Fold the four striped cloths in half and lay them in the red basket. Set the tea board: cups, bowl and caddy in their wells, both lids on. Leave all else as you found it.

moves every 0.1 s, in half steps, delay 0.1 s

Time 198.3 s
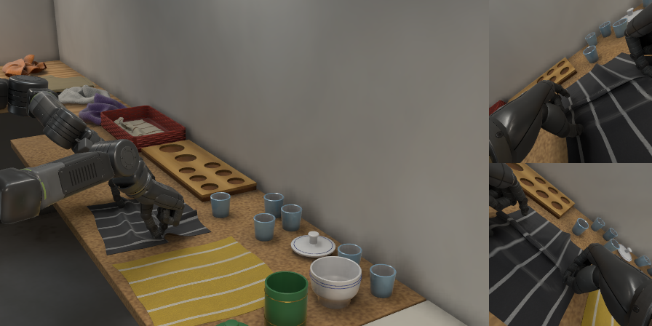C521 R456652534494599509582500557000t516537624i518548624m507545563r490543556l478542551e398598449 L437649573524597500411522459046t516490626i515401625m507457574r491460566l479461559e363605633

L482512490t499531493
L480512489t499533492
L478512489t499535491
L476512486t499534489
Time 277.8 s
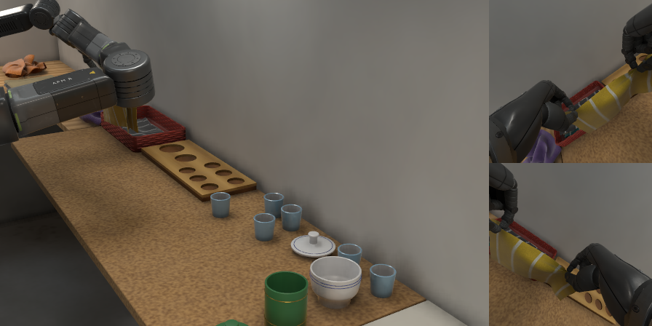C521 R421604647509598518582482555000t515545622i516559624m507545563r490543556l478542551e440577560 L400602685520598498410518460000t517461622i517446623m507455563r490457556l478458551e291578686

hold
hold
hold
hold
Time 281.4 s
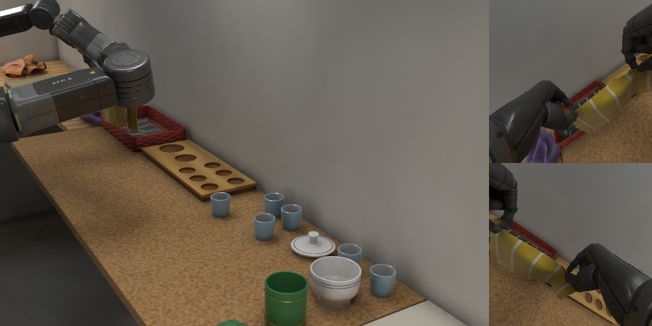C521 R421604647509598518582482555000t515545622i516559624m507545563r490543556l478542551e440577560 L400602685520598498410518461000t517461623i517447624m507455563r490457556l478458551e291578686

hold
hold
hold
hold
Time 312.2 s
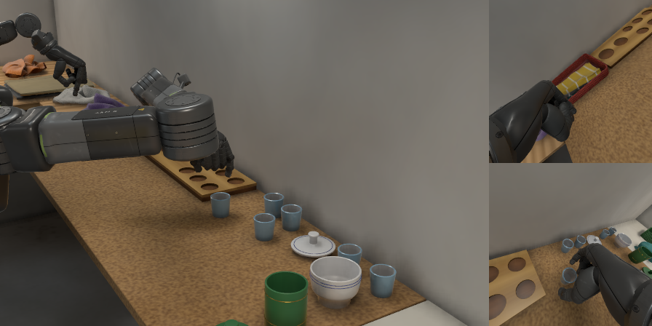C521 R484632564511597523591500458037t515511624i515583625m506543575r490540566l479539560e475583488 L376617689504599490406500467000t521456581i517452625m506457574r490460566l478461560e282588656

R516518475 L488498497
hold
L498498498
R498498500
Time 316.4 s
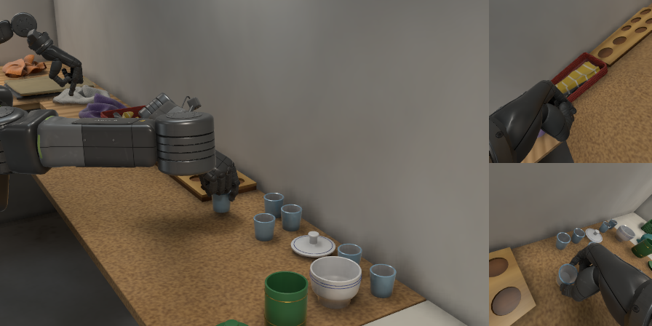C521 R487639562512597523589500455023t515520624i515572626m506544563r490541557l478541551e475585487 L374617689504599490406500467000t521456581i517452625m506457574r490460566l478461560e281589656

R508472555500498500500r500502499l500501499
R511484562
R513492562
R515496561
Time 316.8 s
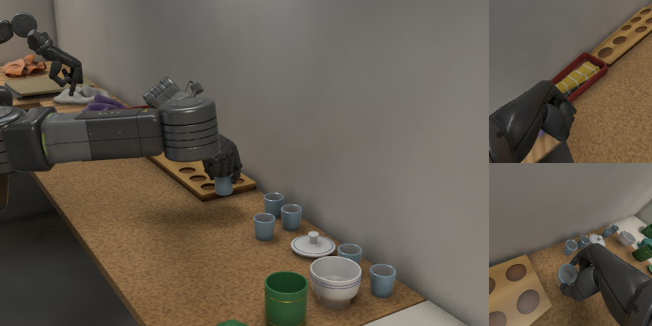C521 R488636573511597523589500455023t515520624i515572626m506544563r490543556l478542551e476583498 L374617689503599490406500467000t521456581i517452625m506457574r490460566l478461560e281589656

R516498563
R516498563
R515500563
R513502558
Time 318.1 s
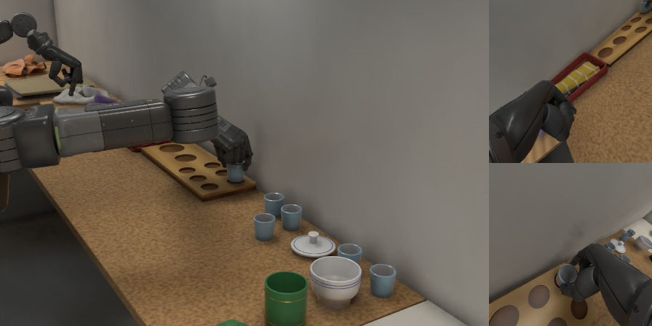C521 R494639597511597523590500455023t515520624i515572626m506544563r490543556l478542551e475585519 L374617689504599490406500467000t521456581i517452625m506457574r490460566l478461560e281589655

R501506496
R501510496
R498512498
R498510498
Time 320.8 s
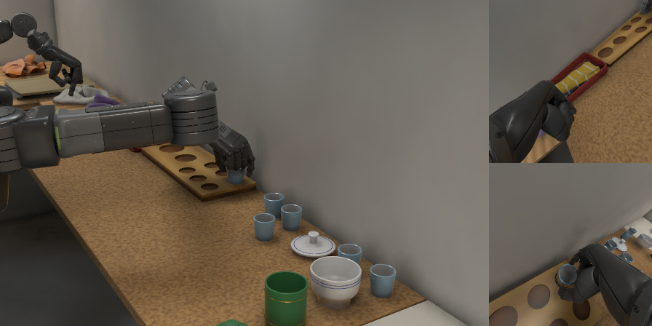C521 R494642597512597523589500455037t515511624i515582626m506544574r490540565l478539558e475586519 L374617689504599490406500467000t521456581i517452625m506457574r490460566l478461560e281589656

hold
Rt500499500
R498488498
R498470500
R505454487502498498500
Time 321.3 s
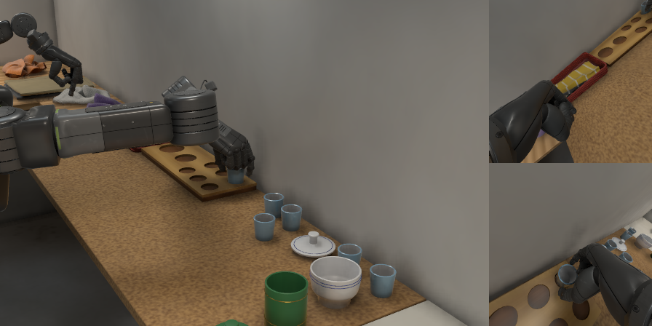C521 R494639597512597523589500455037t515511624i515582626m506544574r490540566l478539559e475585519 L374617689504599490406500467000t521456581i517452625m506457574r490460566l478461560e281589656

R514450464
R526462438
R533480425
R538496421
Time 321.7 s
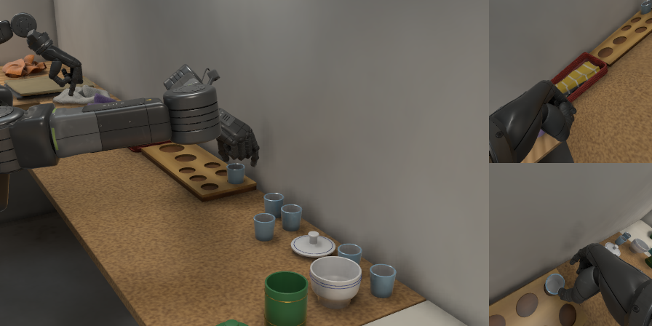C521 R499633586512596524590500455038t515511624i515582626m506544574r490540566l478539559e476583509 L374617689504599490406500467000t521456581i517452625m506457574r490460566l478461560e281589656

R543500418
R545500418
R545500420
R544506424
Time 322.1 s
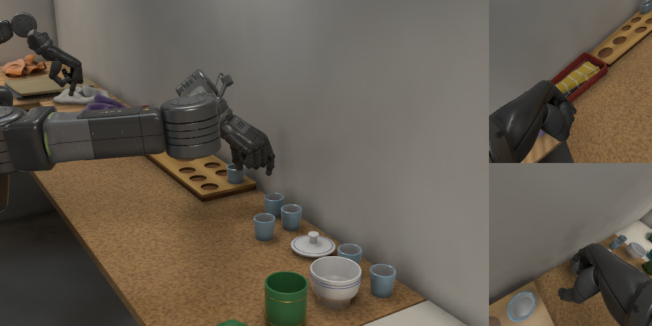C521 R507633572512596524590500456038t515511624i515582626m506544574r490540566l478539559e476584493 L374617689504599490406500467000t521456581i517452625m506457574r490460566l478461560e281589656

R545510428
R538518439
R531524456
R516522473
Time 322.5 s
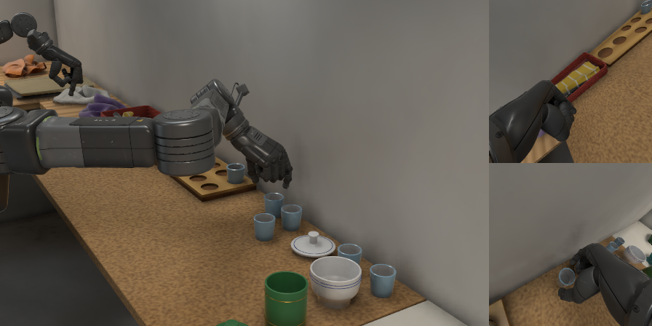C521 R515637560512596524590500456038t515511624i515582626m506544574r490540566l478539559e474586482 L374617689504599490406500467000t521456581i517452625m506457574r490460566l478461560e281589656

hold
hold
hold
hold
R500498500
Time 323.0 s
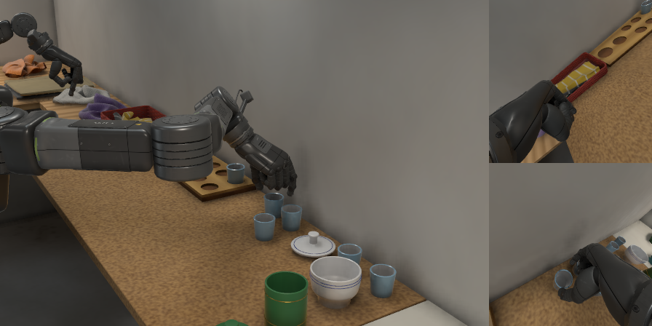C521 R516638559512596524590500455038t515511624i515582626m506544574r490540566l478539559e473587481 L374617689503599490406500467000t521456581i517452625m506457574r490460566l478461560e281589656

R500502500
R500514500
R498528500500502502500
R498536500
R498532500
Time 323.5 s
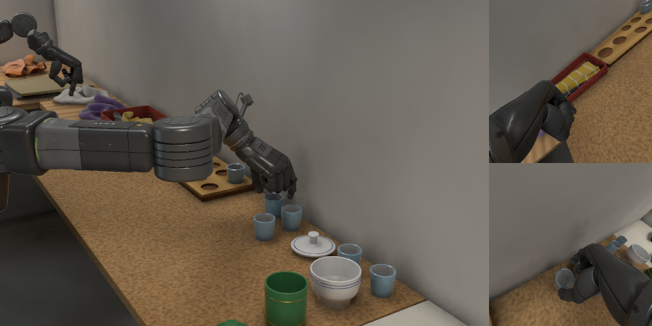C521 R516643559511597523589501455038t515511624i515582626m506544574r490540566l478539559e474589482 L374617689503599490406500467000t521456581i517452625m506457574r490460566l478461560e281589656

R498520498
hold
hold
R498498498498500500500
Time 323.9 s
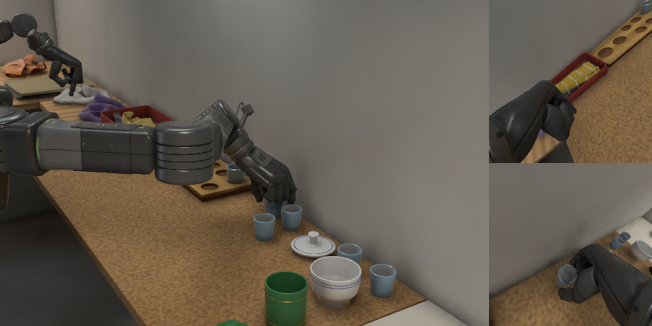C521 R516646559511597523589500455038t515511624i515582626m506544574r490540566l478539559e474589482 L374617689504599490406500467000t521456581i517452625m506457574r490460566l478461560e281589656

hold
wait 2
Rt500505500i500496500
hold
Ri500495500
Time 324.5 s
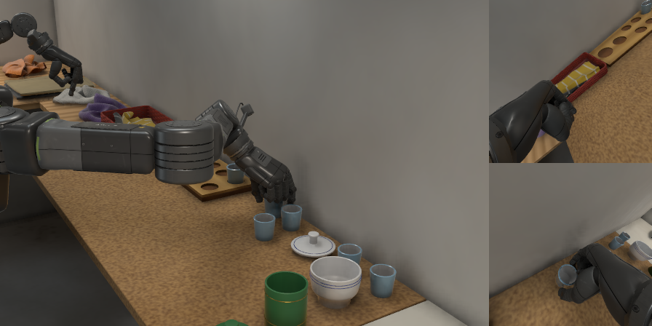C521 R516646559512597523589500455034t515513624i515580626m506544574r490540566l478539559e474589482 L374617689503599490406500467000t521456581i517452625m506457574r490460566l478461560e281589656

Rt500504500i500494500
Rt500504500i500494500
Rt500504500i500493500
Rt500504500i500493500
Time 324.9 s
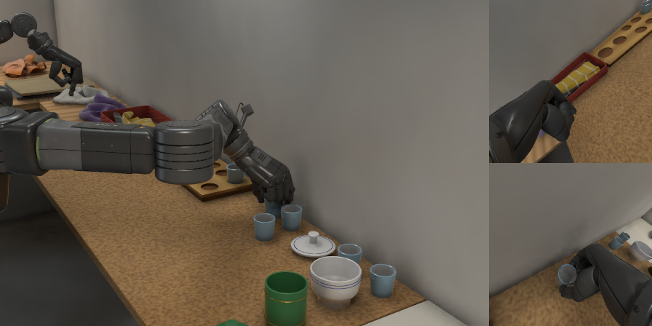C521 R516646559512597523589500455026t515517624i515574626m506544574r490540566l478539559e474589482 L374617689503599490406500467000t521456581i517452625m506457574r490460566l478461560e281589656

Rt500501500i500496499
Rt500506499i501493498m500500499r500500499l501500499
Rt501511498i502490497m500500497r500500497l501500497
Rt501513498i502489498
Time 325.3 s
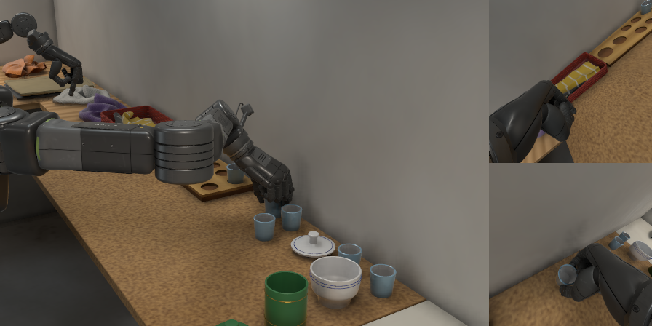C521 R516646559511597523589500455025t515518625i515571625m506544574r490540566l479539559e474589482 L374617689503599490406500467000t521456581i517452625m506457574r490460566l478461560e281589656

Ri501489498m500500497r500500497l501500497
Rm500500497r500500497
Ri501488498m500500497r500500497l500500498
Rm500500497r500500497l500500498
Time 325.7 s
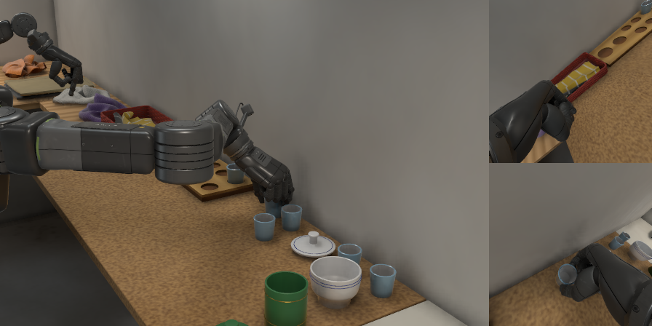C521 R516646559511597523589500455024t515519624i515571625m506544569r490540561l479540555e474589482 L374617689503599490406500467000t521456581i517452625m506457574r490460566l478461560e281589656

hold
Rm500500497r500501497l500501498
R500494500
R498480500502500500500m500500497l500501498e499488496
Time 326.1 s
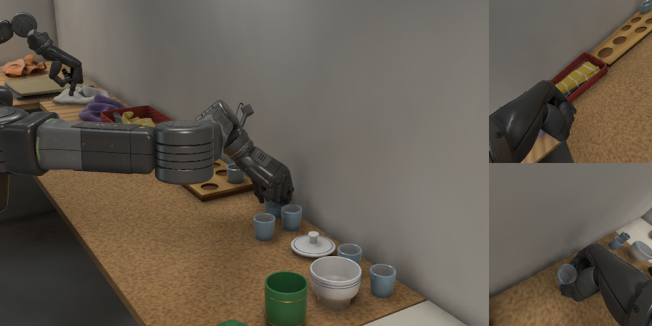C521 R516645559511597523589500455024t515519624i515571626m506544565r490541558l479540552e474589482 L374617689503599490406500467000t521456581i517452625m506457574r490460566l478461560e281589656

R496462501m500501498r499501499l500501499
R486446507
R477438519
R463442537m500500499r500501499
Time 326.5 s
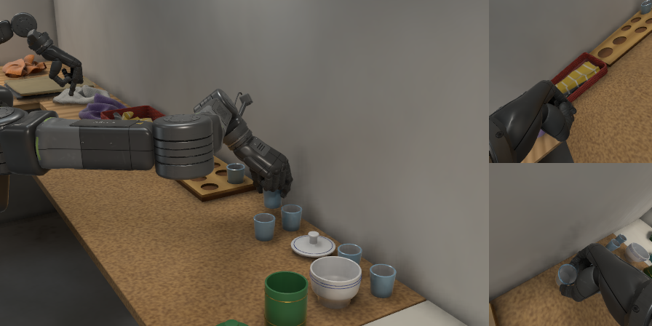C521 R513635562511597523589500455024t515519624i515571626m506545563r490541557l478541551e474586483 L374617689504599490406500467000t521456581i517452625m506457574r490460566l478461560e281589656

R453452547
R446464556
R448474556
R449482560
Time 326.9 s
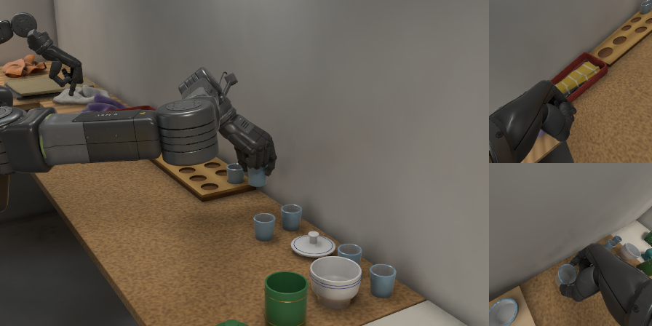C521 R504630571511597523589500455024t515519624i515571626m506545563r490542556l478541551e475583492 L374617689503599490406500467000t521456581i517452625m506457574r490460566l478461560e281589656

R449484562e503484566
R451490563e501484570
R453494563
R454498566
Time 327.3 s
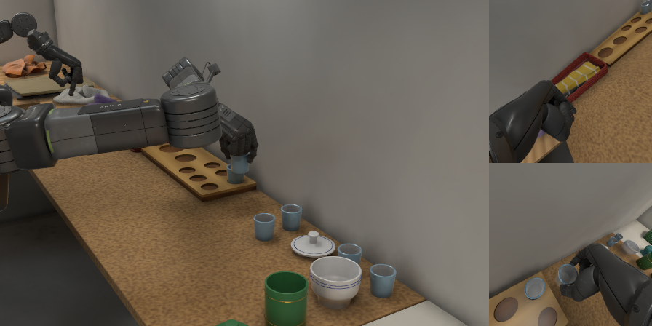C521 R494628585511597523589500455024t515519624i515571626m506545563r490542556l478541551e476580506 L374617689503599490406500467000t521456581i517452625m506457574r490460566l478461560e281588656

R457498570
R463498572
R470500571
R479502575
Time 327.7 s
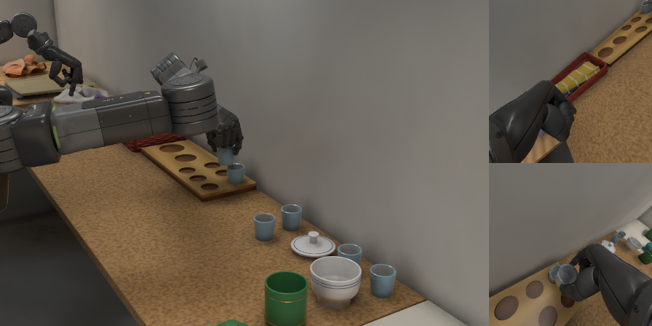C521 R487628600511597523589500455024t515519624i515571626m506545563r490542556l478541551e474580521 L374617689503599490406500467000t521456581i517452625m506457574r490460566l478461560e281588656

R488510573
R497526559502498498500
R503542533
R508548512
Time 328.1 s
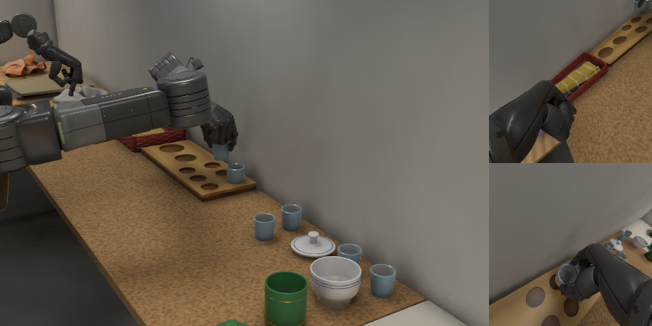C521 R486634610512597523589500455024t515519624i515571626m506545563r490542556l478541551e471582532 L374617689504599490406500467000t521456581i517452625m506457574r490460566l478461560e281588655

R506542499
R503526495
R501508496500500500500
hold
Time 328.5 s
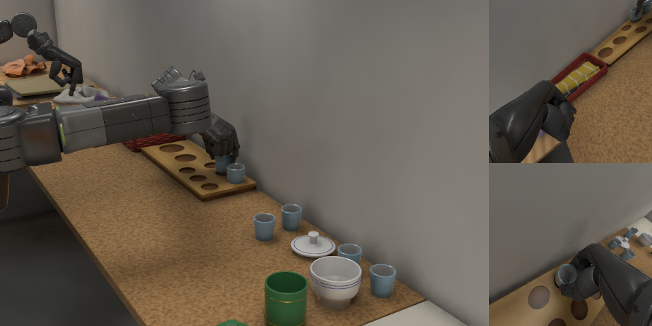C521 R487639610512597523589500455024t515519624i515571626m506545563r490542556l478541551e471585533 L374617689504599490406500467000t521456581i517452625m506457574r490460566l478461560e281588655

hold
R500498498
R500502498
R499508496500502500500
R499512496
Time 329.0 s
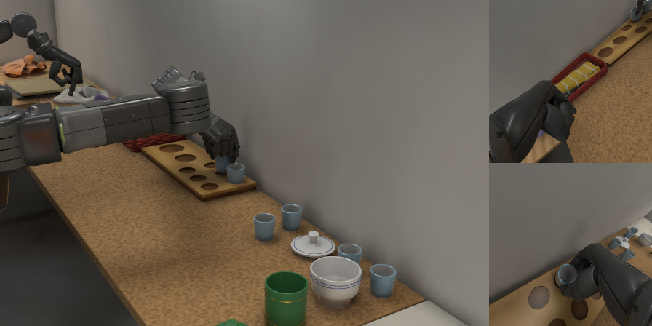C521 R487640610512597523589500455024t515519624i515571626m506545563r490542556l478541551e471586533 L374617689504599490406500467000t521456581i517452625m506457574r490460566l478461560e281588655

R499510496
R500510498
R500510498
R500508498
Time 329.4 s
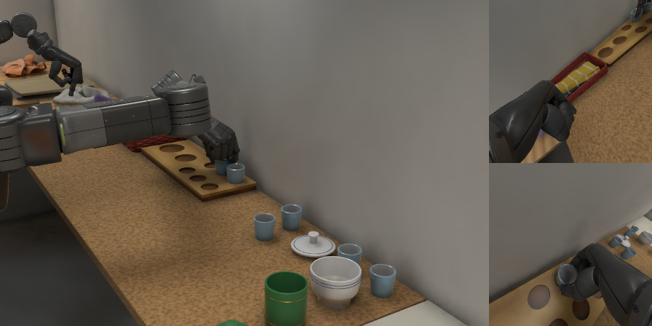C521 R487642610512597523589500454024t515519624i515571626m506545563r490542556l478541551e471587533 L374617689504599490406500467000t521456581i517452625m506457574r490460566l478461560e281588655

R498504498
R500498498
hold
R500498498
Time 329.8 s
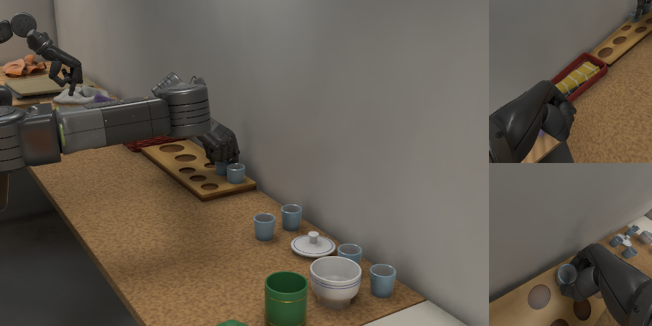C521 R487642610512597523589500454024t515519624i515571626m506545563r490542556l478541551e471587533 L374617689504599490406500467000t521456581i517452625m506457574r490460566l478461560e281588656

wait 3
Rt501508499i501493499
Rt500502500i500498500
Rt500499500i500501500
Rt500498500i500501500
Rt500498500i500502500
Rt500498500i500502500
Rt500494500i500508500m500499503r500499502l500499502
Ri500508500m500499506l500499504
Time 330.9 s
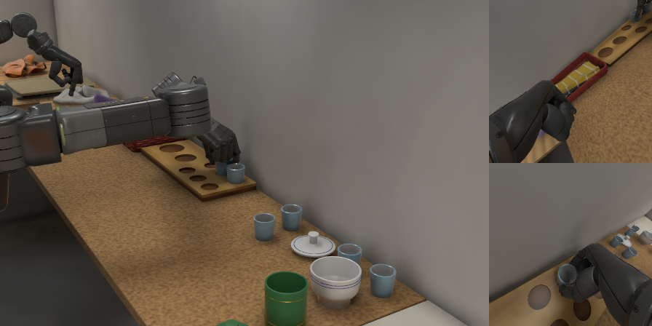C521 R487643610512597523589500454029t515515625i515574626m506545563r490542556l478541551e471587533 L374617689504599490406500467000t521456581i517452625m506457574r490460566l478461560e281588655

Rt500498500m500500506r500499506l500499503
Rm500500506r500499504l501499505
Rm500500506
Rr500500502l501499504
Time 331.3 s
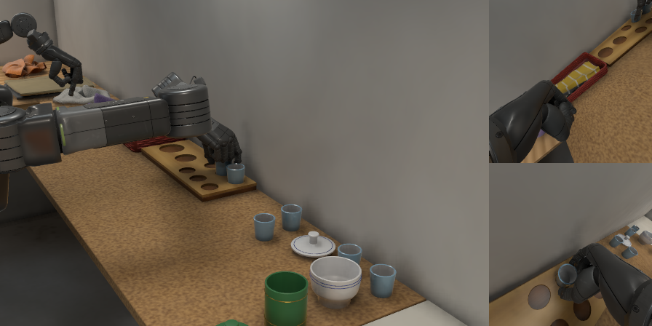C521 R487643610512597523589500454036t515512625i515581626m506544572r490540562l479539557e471587533 L374617689504599490406500467000t521456581i517452625m506457574r490460566l478461560e281588655

Rr500500502l500500502
Rr500500502
Rr500500502
Rt500498500i500501500r500500502
R499484496
R499466496500498500500
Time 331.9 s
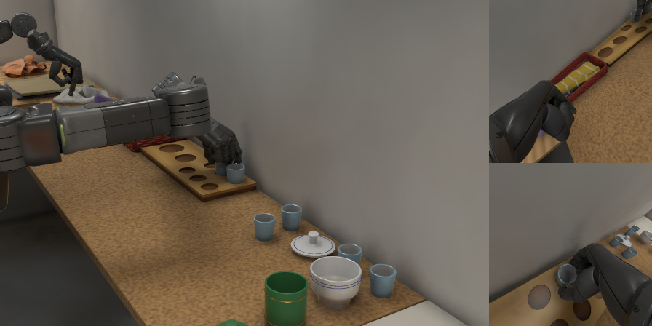C521 R487642610512597523589500454037t515511625i515582626m506544574r490540566l478539559e471587533 L374617689504599490406500467000t521456581i517452625m506457574r490460566l478461560e281588655

R501450486
R504444472
R509454451
R513474431
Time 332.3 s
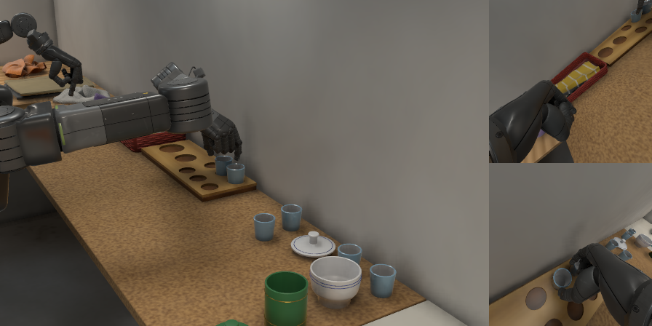C521 R487632606512597523589500455038t515511625i515582626m506544574r490540566l478539559e472582528 L374617689504599490406500467000t521456581i517452625m506457574r490460566l478461560e281588655

R518492420
R519498416
R519498414
R519500414
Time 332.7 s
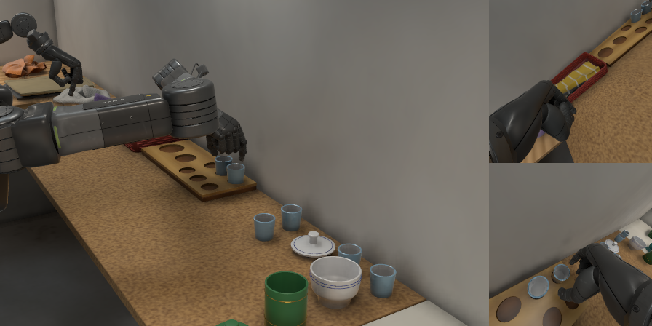C521 R491632592512597523589500455038t515511625i515582626m506544574r490540566l478539559e475582512 L374617689504599490406500467000t521456581i517452625m506457574r490460566l478461560e281588655

R521500415
R524500413
R524500413
R524500413
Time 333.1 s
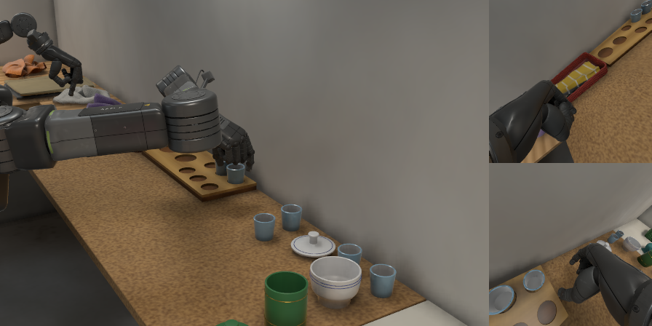C521 R495632576512597523589500455038t515511625i515582626m506544574r490540566l478539559e476583495 L374617689504599490406500467000t521456581i517452625m506457574r490460566l478461560e281588655

R524500413
R525500415
R525502415
R525502417
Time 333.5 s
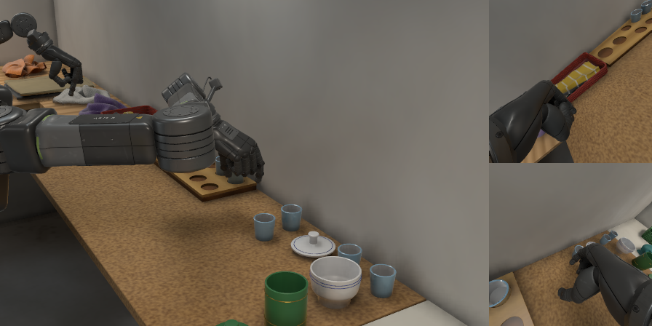C521 R501633557512597523589500455038t515511625i515582626m506544574r490540566l478539559e472585478 L374617689504599490406500467000t521456581i517452625m506457574r490460566l478461560e281588656

R526502420
R526502422
R525506424
R525512428
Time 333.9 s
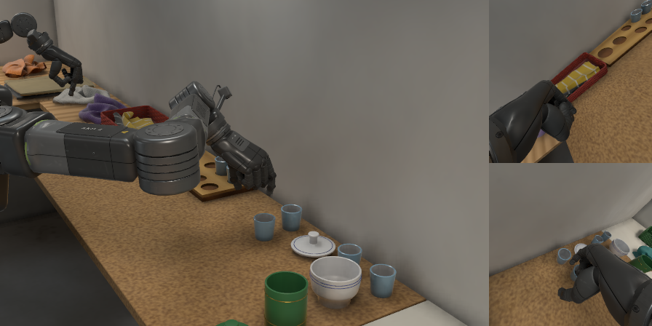C521 R505633544511597523589500455038t515511625i515582626m506544574r490540566l478539559e466588463 L374617689504599490406500467000t521456581i517452625m506457574r490460566l478461560e281588656

R522518439
R516524455
R510518474
R505508489
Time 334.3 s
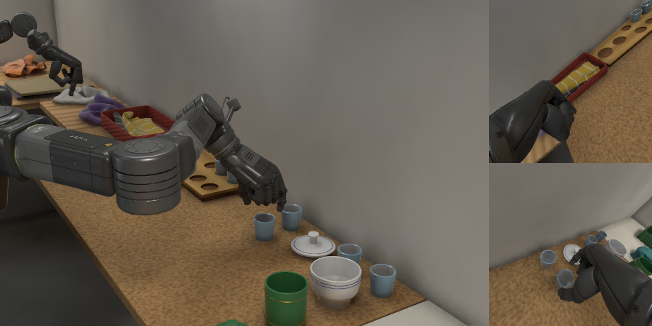C521 R509637533511597523589500455038t515511625i515582626m506544574r490540566l478539559e462590456 L374617689504599490406500467000t521456581i517452625m506457574r490460566l478461560e281588656

hold
hold
hold
hold
R498512500
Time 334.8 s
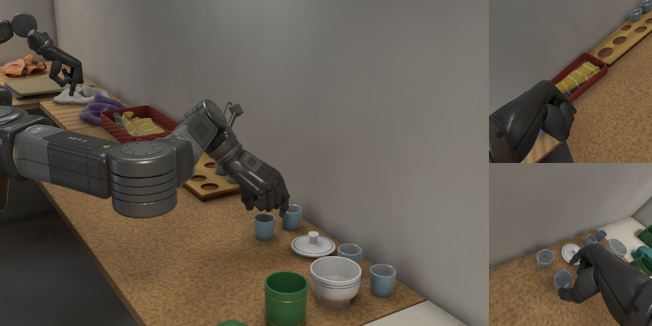C521 R510638532511597523589500455038t515511625i515582626m506544574r490540566l478539559e461590455 L375617689503599490406500467000t521456581i517452625m506457574r490460566l478461560e281588656

R496528501
R496538501
R497534503
R498522502
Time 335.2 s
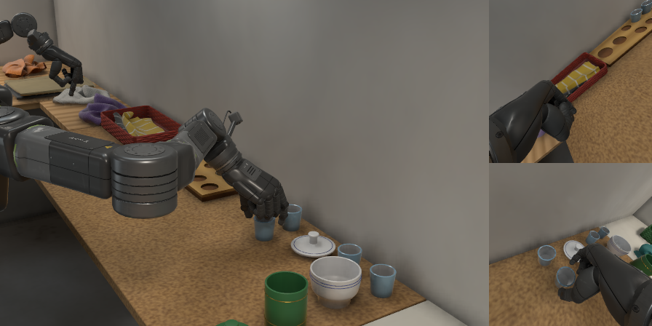C521 R509645533511597523589500455038t515511625i515582626m506544574r490540566l478539559e462591456 L375617689503599490406500467000t521456581i517452625m506457574r490460566l478461560e281588656

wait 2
R498498498
hold
Rt500505500i500496500
hold
